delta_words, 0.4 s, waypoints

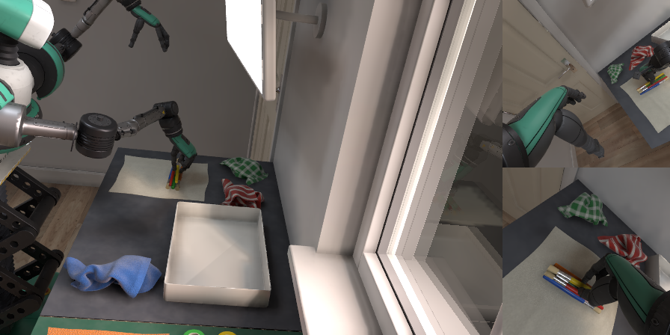R -149 769 1490, -25 97 0, 97 25 5, 1, tips 16 35 125, 17 58 125, 7 45 63, -10 43 55, -22 42 51. L -312 428 1744, 0 100 0, -100 0 -5, 96, tips 15 12 123, 21 -106 124, 4 -106 125, -13 -107 122, -28 -104 102. Base. Camera 808, 6 44 90, 99 -13 0

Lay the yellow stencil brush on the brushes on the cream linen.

R right 2 down 3 near 1 cw 2 close 1t501509497i501491497m500500500r500500500l500500500 L right 0 B500500500
